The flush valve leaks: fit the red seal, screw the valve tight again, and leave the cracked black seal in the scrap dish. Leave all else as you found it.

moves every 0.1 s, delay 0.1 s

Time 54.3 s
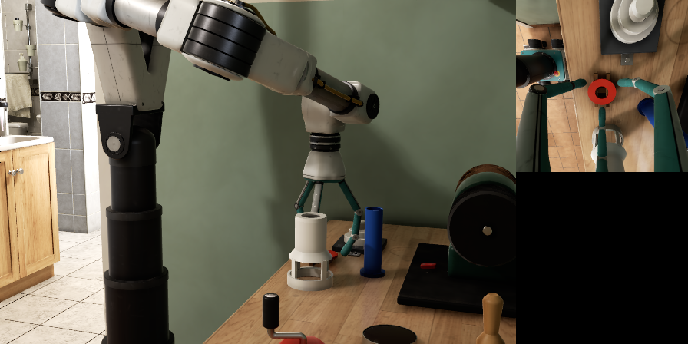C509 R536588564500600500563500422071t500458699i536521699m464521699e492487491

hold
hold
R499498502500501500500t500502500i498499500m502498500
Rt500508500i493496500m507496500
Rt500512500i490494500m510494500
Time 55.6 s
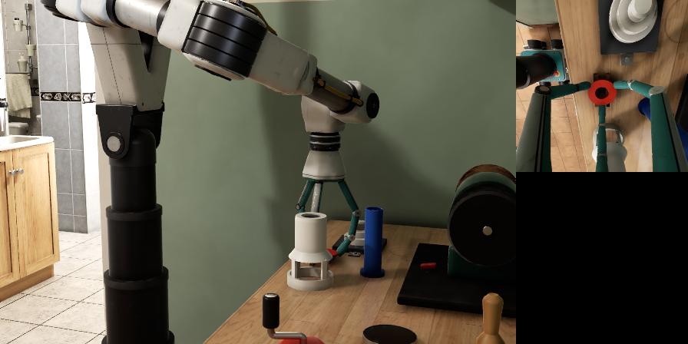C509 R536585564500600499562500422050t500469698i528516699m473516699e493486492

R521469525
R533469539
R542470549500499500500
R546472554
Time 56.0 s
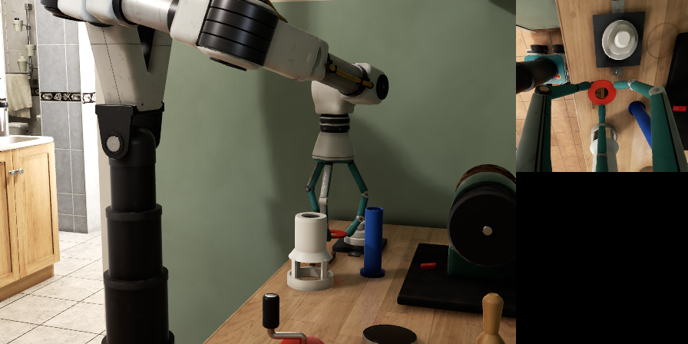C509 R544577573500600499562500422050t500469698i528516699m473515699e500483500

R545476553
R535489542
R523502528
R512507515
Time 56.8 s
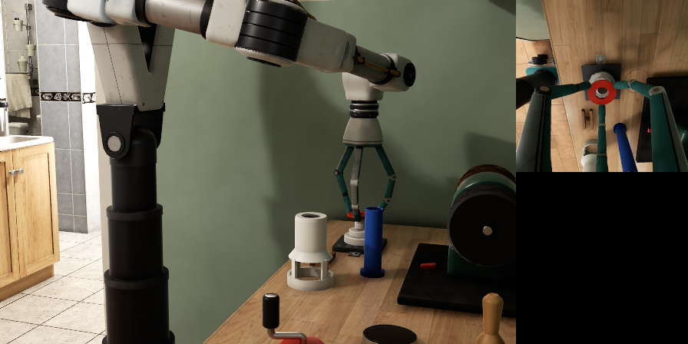C509 R558574589500600500563500422050t500469698i528516699m473515699e509483517

R500503502i480488495m519490495
R500506502
R499508501
R499508501
R499507501
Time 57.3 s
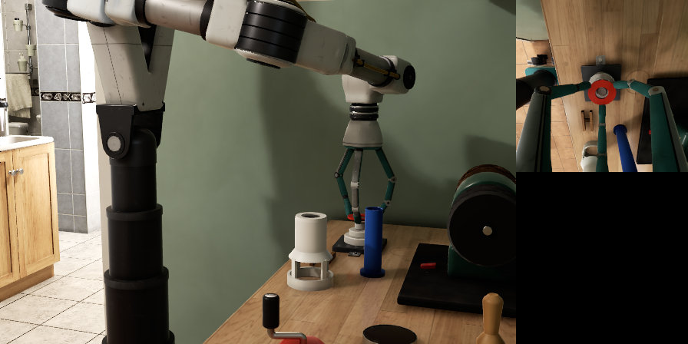C509 R558576589500600500563500422050t500469698i528515699m474516699e509484517

R500506501
Ri480490494m518488494
hold
hold
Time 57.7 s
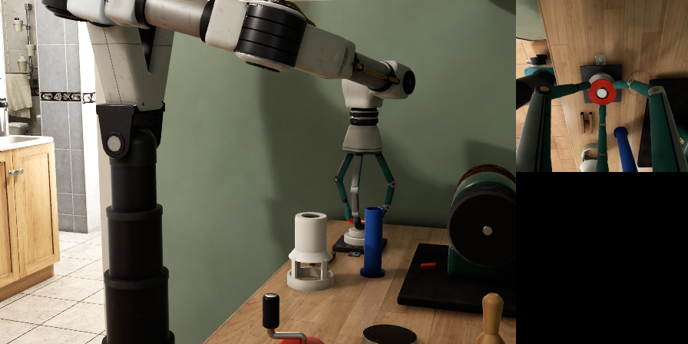C509 R558578589500600500563500422050t500469698i528516699m473516699e509485518

Rt500511498i485492496m515490496
R499500501500501500500t500504499i495497499m506497499
Rt500499500i500499500m500501500
Rt500499500i501500500m500501500
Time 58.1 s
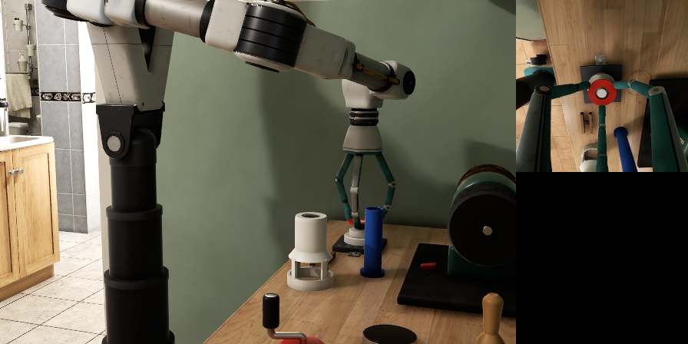C509 R558578589500600500562500422054t500467699i529517699m471517699e509485518

Rt500499500i501500500m499501500
R499498502t500498500i501501500m499501500
R499489501t500494500i504503500m495502500
R499477499t500489500i511506500m490505500
R500462487t500485500i514508500m486507500
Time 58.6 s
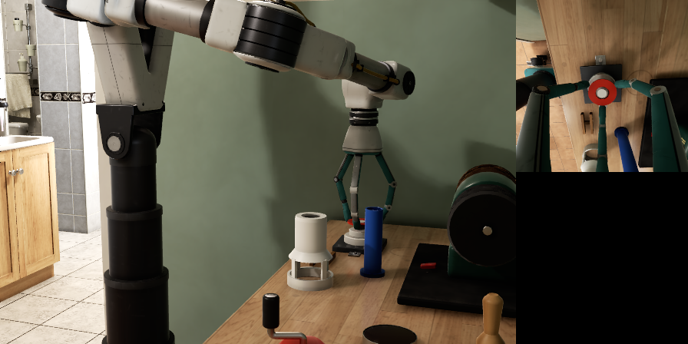C509 R558576589500600500562500422068t500459699i535520699m465521699e509484517

R499452471t500484501i514508500m486508500
R498453452
R497458437500499500500
R497465429
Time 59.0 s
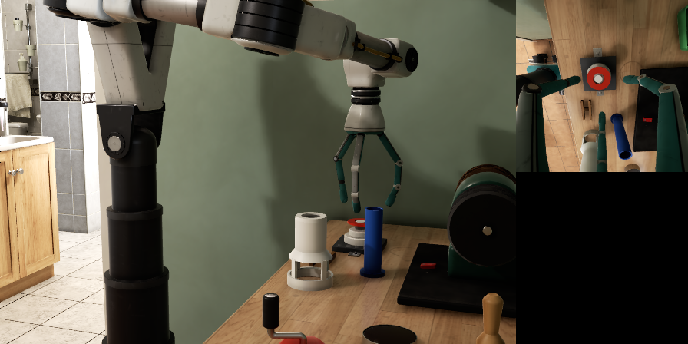C509 R558563579500600500562500422099t500444700i548528699m452528699e505476506

R497468426
R497473426
R497480430
R497495446
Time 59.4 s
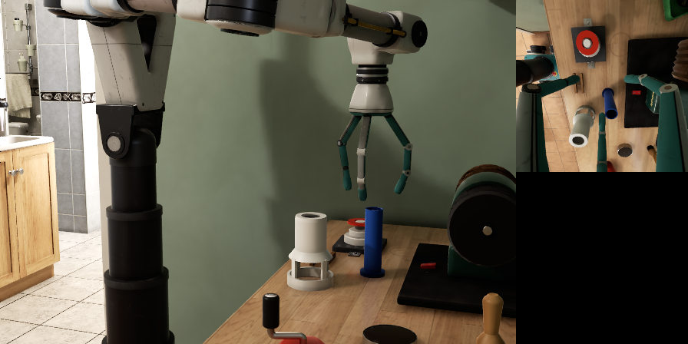C509 R557553553501600500563500422100t500444700i549528699m452528699e495471490

R498508465
R499512483
hold
R500503499500499500500
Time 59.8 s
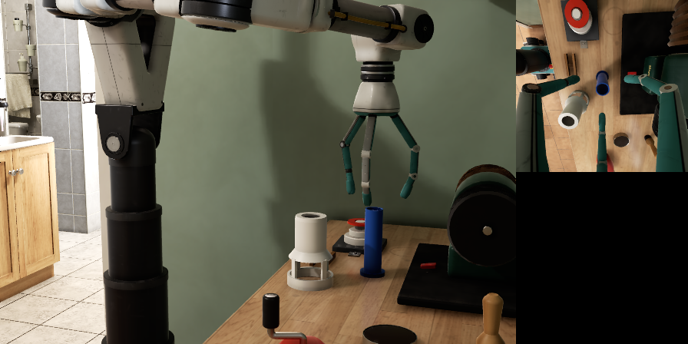C509 R557556544500600500563500422100t500444700i549528699m452528699e491471486

hold
hold
hold
R499510502t500503500i497499500m503498500
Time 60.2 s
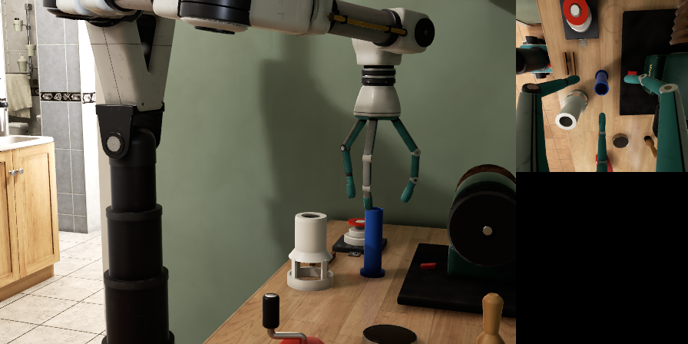C509 R557556544500600500563500423100t500444700i549528699m452528699e491472485

R499522503499501500500t500508500i492496500m508495500
R499538503t500512500i489494500m511493500
R499547503t500512500i490494500m511494500
R499545502t500512500i490494500m510494500
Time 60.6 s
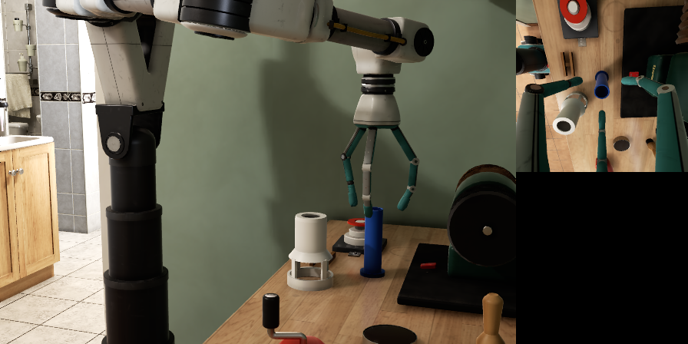C509 R557563544500600500563500422078t500454700i540523699m461522699e491476487

R499537502t500512500i490494500m510494500
R499523501t500512500i490494500m510494500
Rt500512500i490494500m510494500
Rt500512500i490494500m510494500
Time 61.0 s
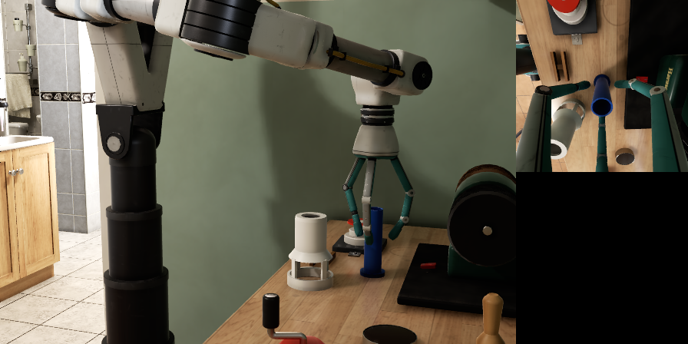C509 R557575544500600500563500422044t500473700i525515699m476514699e491481488

Rt500511500i490494500m510494500
Rt500506500i492495500m504498500
R500498501t500502500i499499500m501500500
R500490502t500512496i487492495m514492495
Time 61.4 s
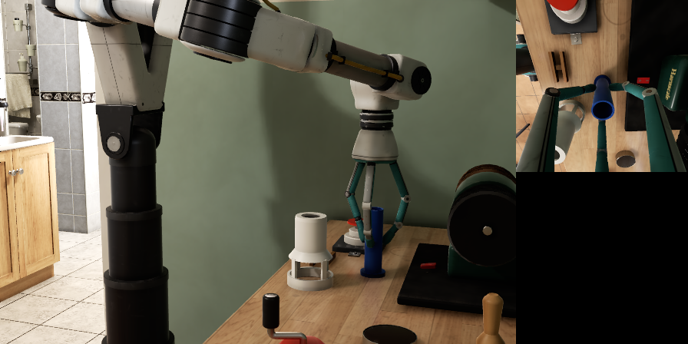C509 R557575544500600500563500422029t500480700i519511700m481511700e491481488

R500481506t500522492i475485489m527484489
R500472522i475485489m526485489
R500468540i475485489
R501468557i475484489m526484489
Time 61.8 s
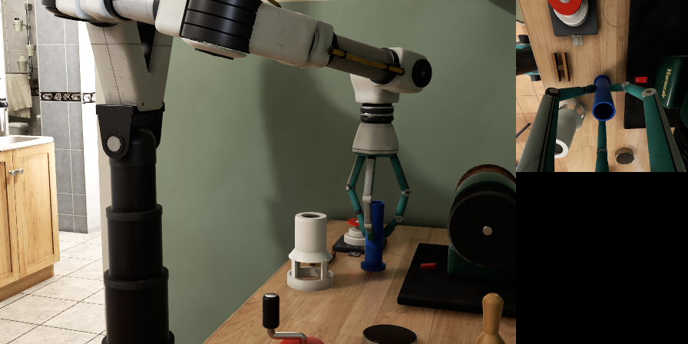C509 R557569548500600500563500422026t500483699i517511699m483510699e493478490

R502470567
R502471572
R501472573
R500474571
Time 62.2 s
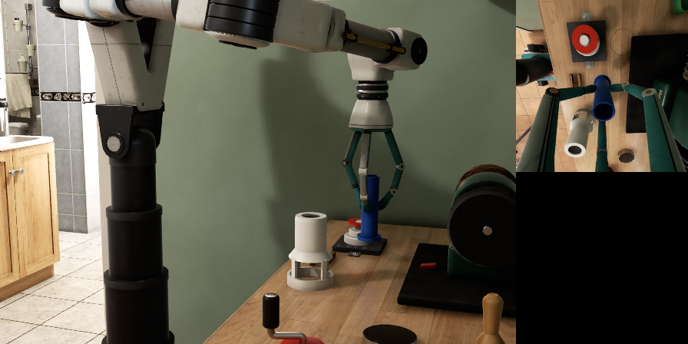C509 R558560569500600499563500422026t500483699i517511699m483510699e503475501

R501478566
R500490551
R500502534
R499507518
